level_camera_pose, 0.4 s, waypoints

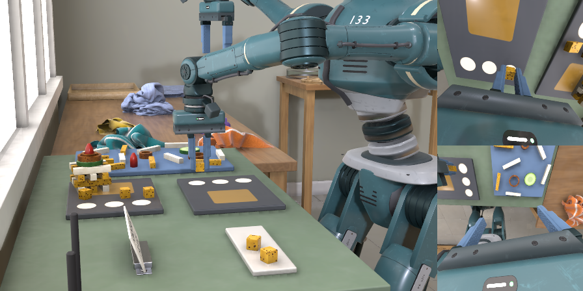R -6 78 1598, 0 100 0, -45 0 89, 110. L -42 319 1338, 1 100 0, -99 1 -16, 19. Base. Camera 382, 0 20 98, 100 0 0
R498519650500600500455500589110 L489580584501600500401501484019 B500500500

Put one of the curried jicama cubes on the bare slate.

L487584590500600500402500480017
